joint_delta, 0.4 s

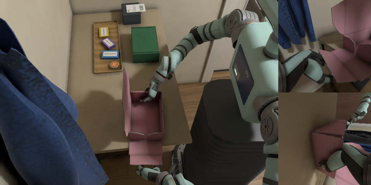R joints 23 42 -41 119 43 -56 -29, 446 -107 888, 72 -8 -69, 4 100 -8, 4, tips 12 30 104, 17 47 104, 4 47 104. L joints 13 66 -34 113 67 -33 58, 423 232 879, -1 -58 -81, -100 4 -2, 40, tips 13 -13 105, 18 -65 105, 3 -66 105. Torso joints 297. Base. Camera 457 596 1881, 0 -59 -80, -100 1 -1

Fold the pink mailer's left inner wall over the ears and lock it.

R490497499490474530480496t504523490i499487494m500496497 L515459459473572604402501t500500500i500500500m500500500 B500500500
